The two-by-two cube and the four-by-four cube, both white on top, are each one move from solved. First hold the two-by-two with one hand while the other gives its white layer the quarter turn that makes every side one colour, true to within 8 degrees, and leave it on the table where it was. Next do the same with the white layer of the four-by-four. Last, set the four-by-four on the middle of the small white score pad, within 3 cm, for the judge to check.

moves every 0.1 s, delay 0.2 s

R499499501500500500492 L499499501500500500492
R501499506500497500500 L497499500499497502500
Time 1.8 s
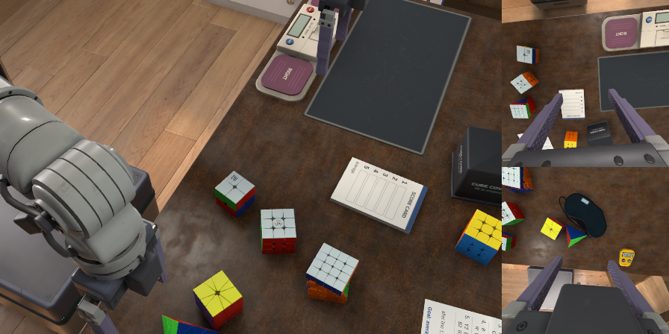C554 R468652310500600500457500410080e449589326 L534652418500600500543500590080e511589429

R504499514500493500500 L494498500498492505500
R509499526500487500500 L489497499497486510500
R513499538500482500500 L484495498495480514500
R514499544500478500500 L482493497494476517500
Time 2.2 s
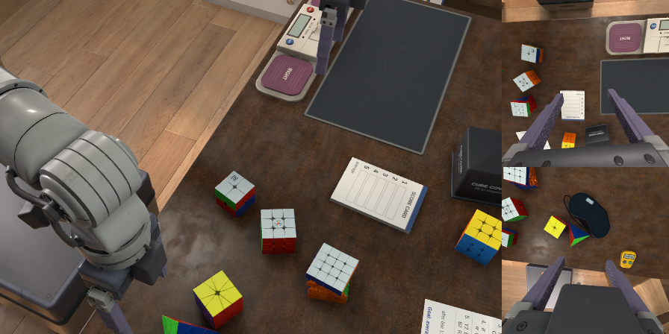C554 R470652316500600500466500406072e450589331 L532652418493600497533505594072e513589430

R514498545500477500500 L482490497494475518500
R515499545500477500500 L482487496494475518500
R515499545500477500500 L482485496494475517500
R515499546500477499500 L483483496494475517500
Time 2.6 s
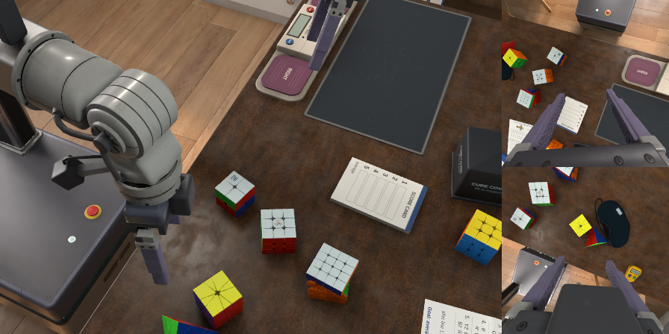C554 R477652335499600500498500400072e455589347 L524649416472594483495517598072e519589436

R515499545501478499500 L483481496494476517500
R515499545501477500500 L483479496494475518500
R515499545500477500500 L484477495494475518500
R515499545500477500500 L485476495494475518500
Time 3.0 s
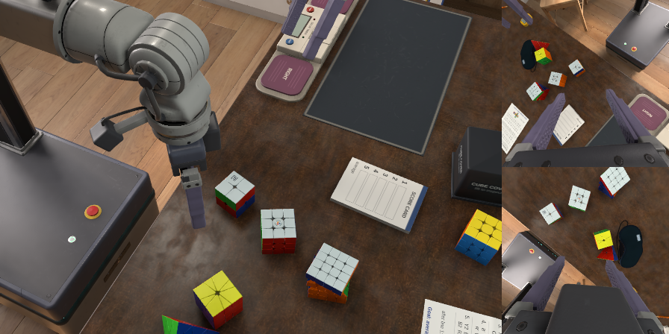C554 R484652354500600500532500405072e461589364 L517642414459583462455518588072e519589446

R515499545500477500500 L485475495494475518500
R514499543501479500500 L486476496494476516500
R513499541501479500500 L487476496494477516500
R511499533500483500500 L489480496495481513500
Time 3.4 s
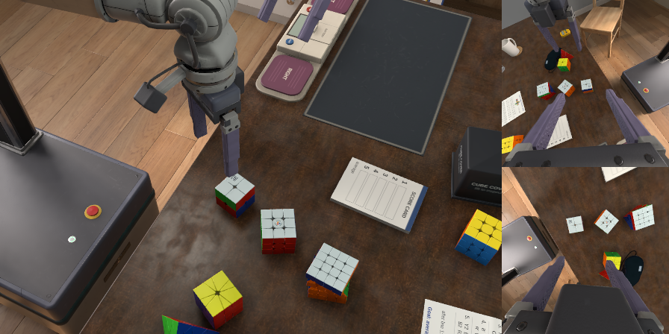C554 R490652372500600500561500421072e466589380 L512632412458568440424509564072e514589456

R507499523500489499500 L493486498497487509500
R504499512501494499500 L496492499498493505500
R501499504 L498496499
hold
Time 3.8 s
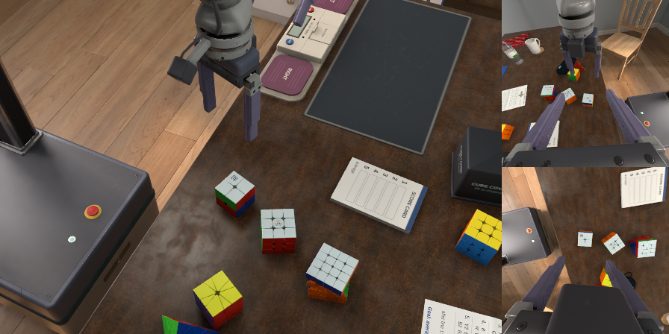C554 R494652383500600500574500433072e469589388 L508627411462559429412500547072e508589462

R499499500500500500500
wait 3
R498499500 L498499500
hold
hold
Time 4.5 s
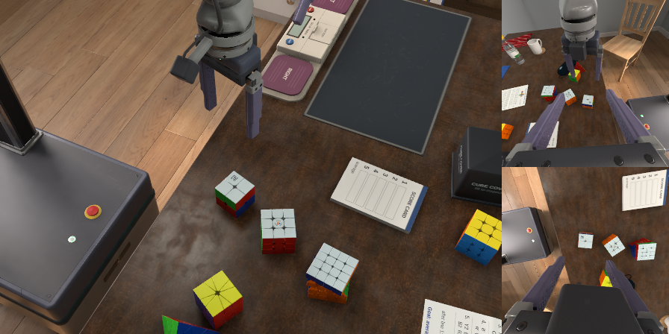C554 R494652383500600500575500434072e469589389 L508626411462559428412500547072e507589462

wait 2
R500503500e501504500 L499502500e500504500
R499509500e501510500 L499509500e500510500
R499516500e500517500 L499516500e500517500
R499522500e500520500 L500521499e499520499
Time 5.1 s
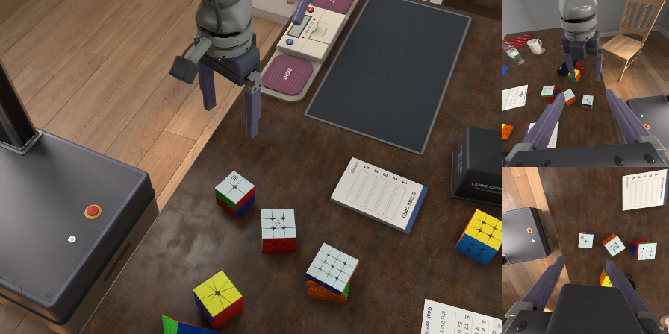C554 R494653383500600500575500434072e469591389 L508627411462559428412500547072e507591462

R500527500e501523500 L500526499e499523498
R500528500e501523500 L499528500e498523498
R499528500e501522500 L499526500e498522499
R499528500e500523500 L499524500e499523500
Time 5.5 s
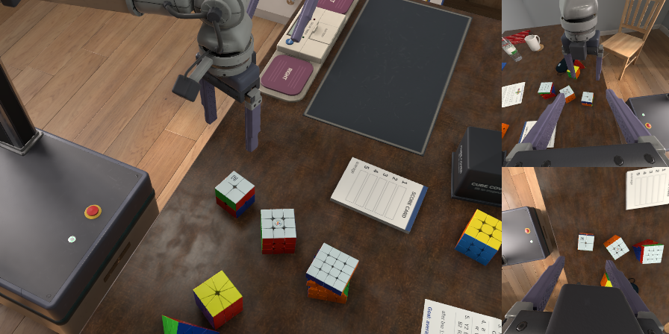C554 R494662383500600500575500434072e469601389 L508637411462560429412500547072e507601461

R499528500e500522500 L499524500e500522500
R499529500e501523500 L499525501e499523500
R499529500e500523500 L499525500e499523500
R500528500e501522500 L499524500e500522500
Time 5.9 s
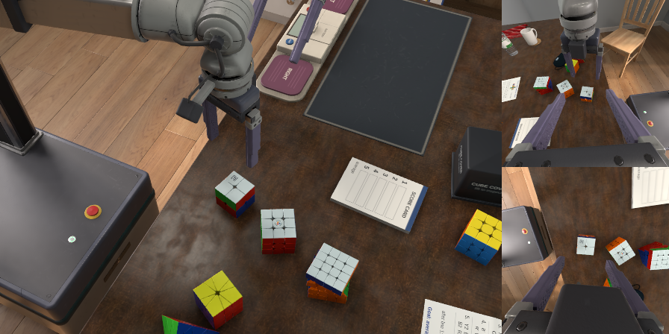C554 R494672383500600500575500434072e469611389 L508647411463560429412500547072e507611461

R500528500e501522500 L499524500e500522500
R499527500e500522500 L500523500e500522500
R499525500e500522500 L500522500e500522501
R499522500e500523500 L499518500e501523502
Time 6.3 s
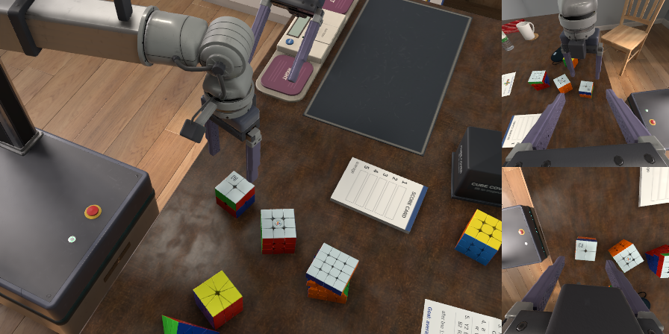C554 R494682383500600500575500434072e469621389 L508657411463560429412500547072e507621461

R500514500e501515500 L499511500e500515502
L499504500
hold
hold
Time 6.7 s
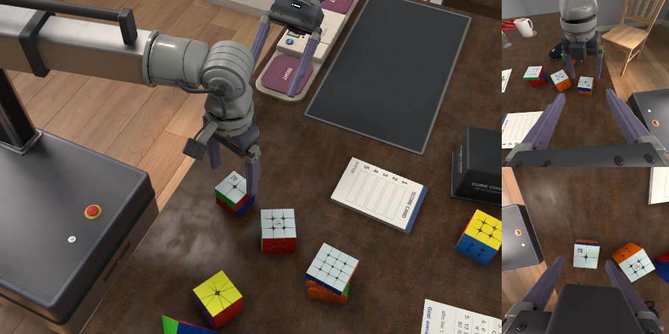C554 R494690383500600500575500434072e469627389 L508664411462559428412500547072e507627462

R499499500
hold
R499500500
R499505500e500507500 L500505500e500507501
R499514500e500515500 L500513500e500515501
R500521500e501521500 L499521500e499521500
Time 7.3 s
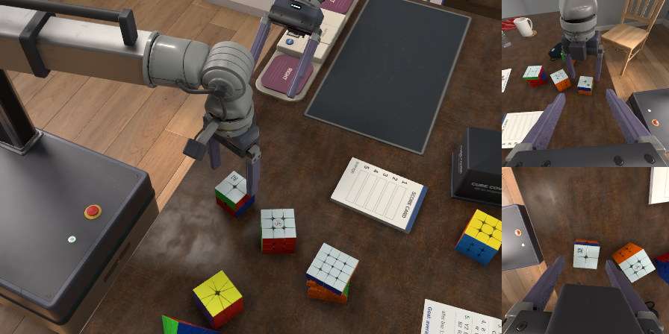C554 R494690383500600500575500434072e469628389 L508664411462559428412500547072e507628462

R500522500e501523500 L499522500e499523501
R500518500e501519500 L499518500e500519500
R499510500e500512500 L500510500e500512501
hold
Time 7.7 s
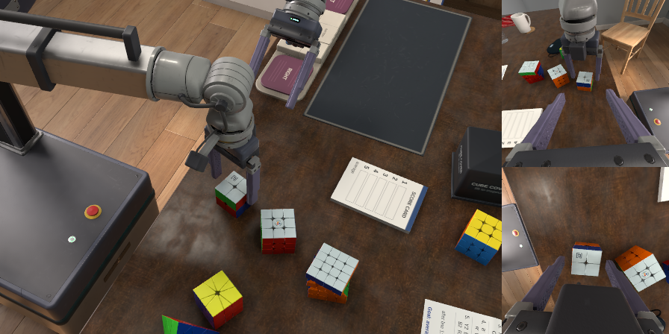C554 R494699383500600500575500434072e469637389 L508673411462559428412500547072e507637462

hold
hold
L499499500
R500499500500500500460
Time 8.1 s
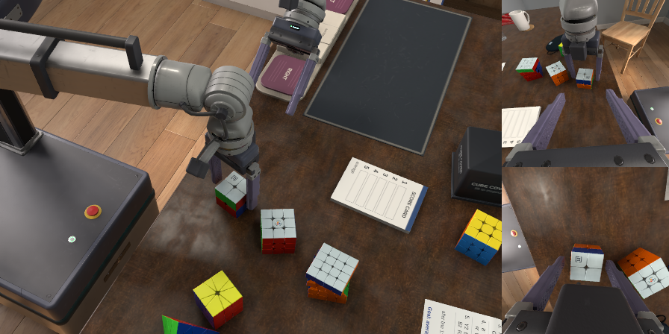C554 R494700383500600500575500434072e469638389 L508675411462559428412500547072e507638462

R499499500500500500460
R499499500500500500460
hold
R500499500500500500460
R500499500500500500460
R499499500500500500460
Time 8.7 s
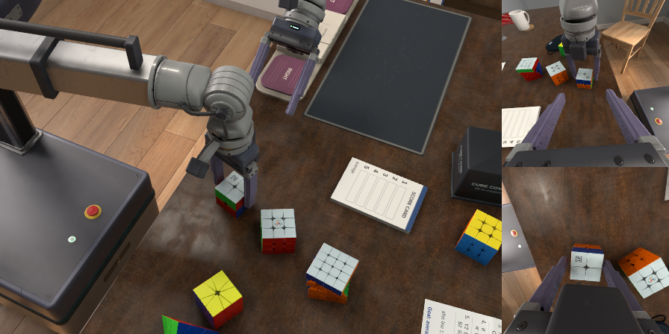C554 R494700383500600500575500434052e469638388 L508675411462559428412500547072e507638462

R499499500500500500490
R499499500500500500490
R500499500500500500490
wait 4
R499498500 L499498500
R499494500e500495501 L499493500e500495501
R499486500e500488500 L499486500e500488500
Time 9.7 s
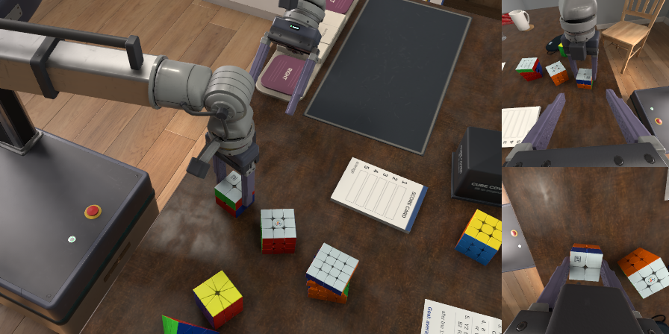C554 R494700383500600500575500434049e469637388 L508675411462559428412500547072e507637462

R499482500e500483500 L499482500e500483500
R499484500e500485500 L499484500e500485500
R500491500e500492500 L500491500e500492500
hold
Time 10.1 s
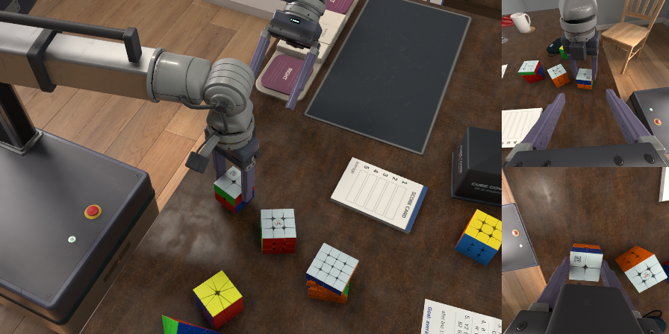C554 R493695383500600500575500434049e469632389 L508669411462559428412500547072e507632462

hold
hold
hold
R499499500503499498500
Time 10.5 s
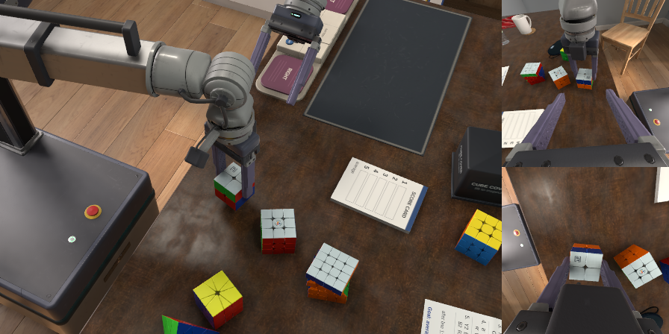C554 R494694383500600500575500434049e469631388 L508668411462559428412500547072e507631462

R499498499507497496500 L499499500
R498496497512495493500
R497493496517494490500 L500500500501500499500
R497488497520494488500 L501504499503500498500
R498484497520494487500 L500508497505500497500
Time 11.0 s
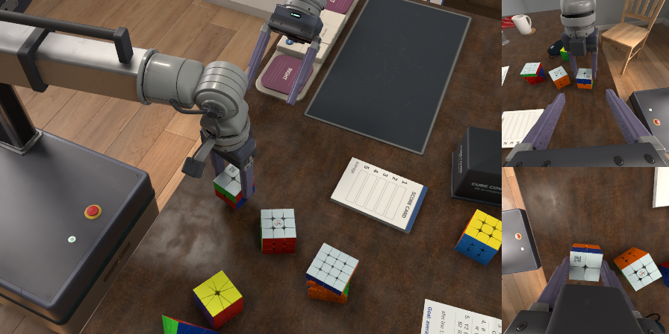C554 R493693382507599513578503438049e464631379 L508668411462559429412500547072e507631462

R499480497520493486500 L496511490506500497500
R500476496519493486500 L491512480507500496500
R501472496519494486500 L485512468508499496500
R501468496518495486500 L480512460508499496500
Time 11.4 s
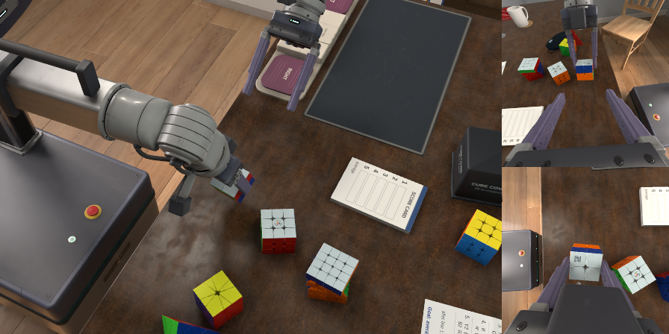C554 R493687381522588542585504447049e455632363 L508673408465565433412500547072e505632455

R501470497517496488500 L478511456507500496500
R501474498513498491500 L479510458506500496500
R500483499509499494500 L481507464505500498500
R499490500 L484503471503500499500
